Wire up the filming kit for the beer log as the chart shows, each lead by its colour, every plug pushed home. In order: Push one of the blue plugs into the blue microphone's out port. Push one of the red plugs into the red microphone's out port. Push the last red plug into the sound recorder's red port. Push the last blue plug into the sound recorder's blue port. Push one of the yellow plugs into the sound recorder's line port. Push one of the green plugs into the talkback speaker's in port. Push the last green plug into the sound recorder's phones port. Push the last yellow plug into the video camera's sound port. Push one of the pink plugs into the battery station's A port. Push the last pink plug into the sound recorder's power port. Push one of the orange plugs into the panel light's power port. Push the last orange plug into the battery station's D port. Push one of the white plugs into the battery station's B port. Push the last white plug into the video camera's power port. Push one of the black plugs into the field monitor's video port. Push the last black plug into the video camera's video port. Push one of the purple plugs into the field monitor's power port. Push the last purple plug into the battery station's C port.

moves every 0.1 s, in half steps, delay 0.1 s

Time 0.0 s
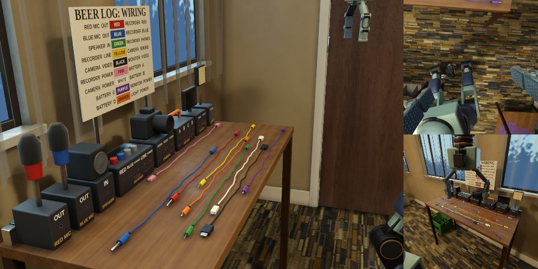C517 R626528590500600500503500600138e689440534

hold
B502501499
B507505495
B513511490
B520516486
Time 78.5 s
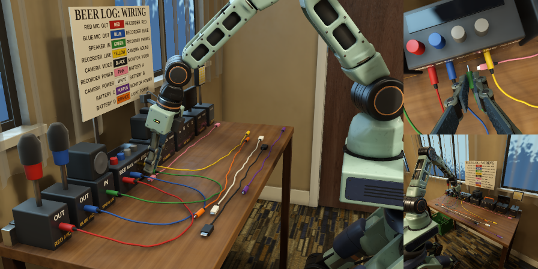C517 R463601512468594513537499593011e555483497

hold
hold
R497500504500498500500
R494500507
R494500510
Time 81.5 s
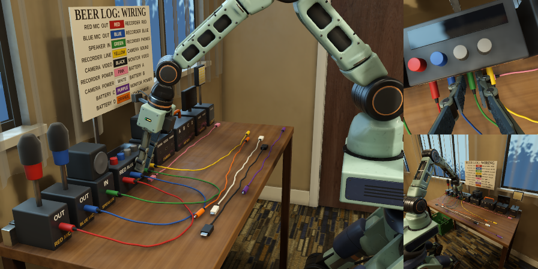C517 R457601516468594512535500594022e551486501

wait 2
R508488498500504500500
R517476499500508500500
R532464507501514502500
R546460522501522502500
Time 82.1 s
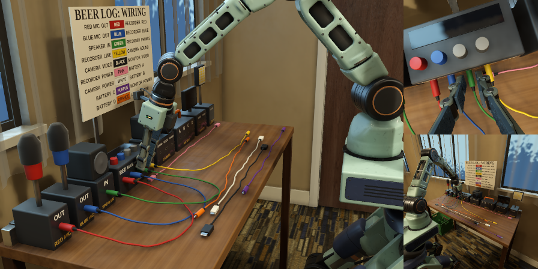C517 R459598516468594513538500593022e553484500

R563462548500532500500
R572470572500540500500
R575482593502542499500
R576490603501542497500
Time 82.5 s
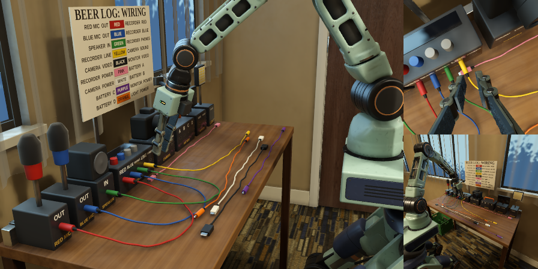C517 R472591525471594520558501582022e563477498

R577494610499544498500
R577494612500544500500
R579496611502544499500
R579496611501544497500
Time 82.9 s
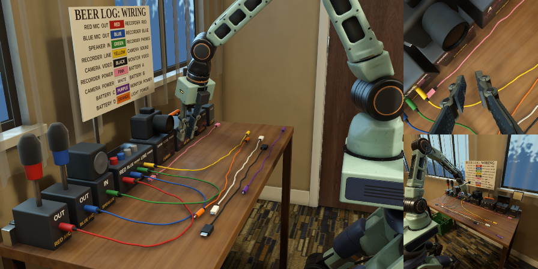C517 R489589549479594528581501559022e569474501

R578500607501542497500
R578506609502542499500
R578510607502542499500
R578514609502542499500
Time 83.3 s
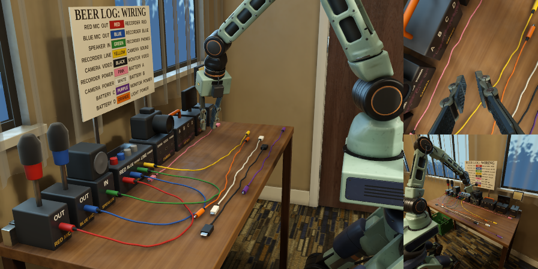C517 R506589573489594533596500529022e570474506

R576516608502540499500
R576516608502538499500
R578516607500538500500
R577516605500540500500
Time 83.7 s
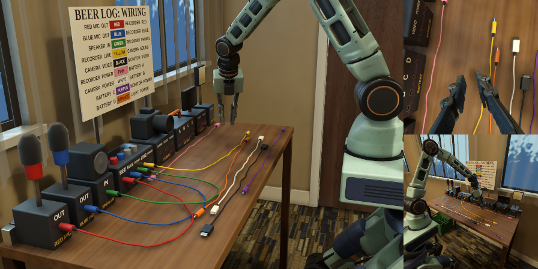C517 R523592596501594535600500499022e565477515

R570514595502536499500
R558512579502528499500
R539508554502520499500
R525504534503514501500
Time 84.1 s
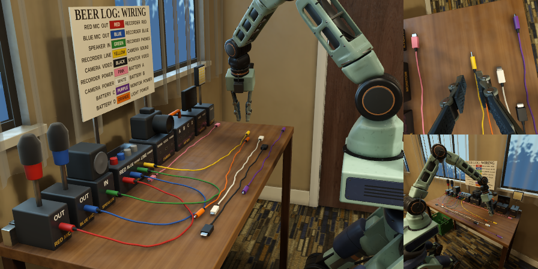C517 R538596617510594533596500472022e561484527

R511500515
R504500503
hold
hold
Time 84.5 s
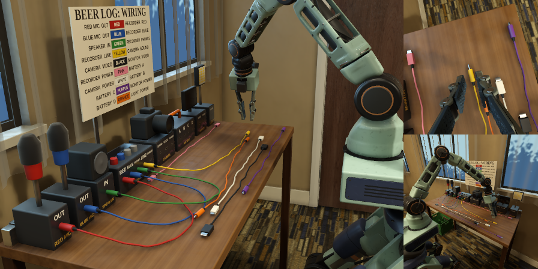C517 R541596622512594533594500466022e560485529

R500516504500500500496
R499532507
R500550509
R499558507500498500500
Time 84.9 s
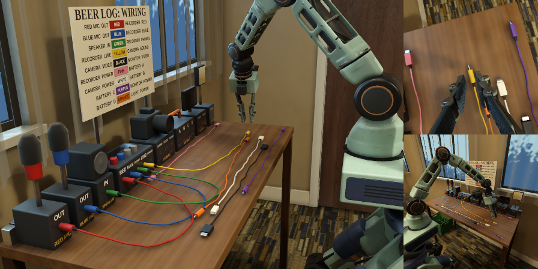C517 R541600622512594533594500466018e559487531

R498554505
R499538503
R500520500498500501500
hold
